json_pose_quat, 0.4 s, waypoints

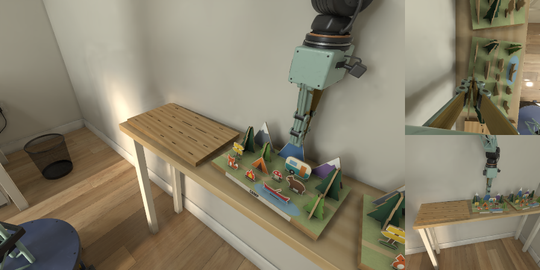R 1004 295 867, 0 1 -100, -60 -80 -1, 2. Camera 844 -232 1184, -18 82 -54, 98 21 0
{"arm": {"position": [1.004, 0.295, 0.867], "rotation": [0.004, -0.949, 0.314, 0.001], "gripper": 0.002}}

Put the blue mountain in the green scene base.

{"arm": {"position": [1.004, 0.295, 0.866], "rotation": [0.002, -0.949, 0.314, -0.003], "gripper": 0.012}}
